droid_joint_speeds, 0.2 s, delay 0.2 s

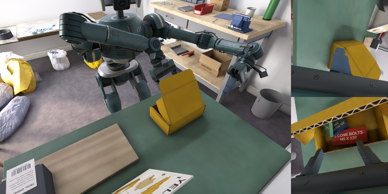R joints 125 15 -114 110 -96 56 -79, 466 22 121, 50 19 -84, 2 -98 -21, 78. L joints 79 39 -60 54 -66 85 -163, 618 221 120, 12 -74 -66, 0 -67 75, 0. Torso joints 280. Base. Camera 890 -380 580, -63 39 -67, 54 84 -1

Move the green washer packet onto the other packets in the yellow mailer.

[-0.60, 0.26, 0.03, 0.02, -1.46, -0.39, 0.87, 0.73, 0.00, 0.00, 0.00, 0.00, 0.00, 0.00, 0.00, 1.00, 0.000, 0.000, 0.000, 0.00]
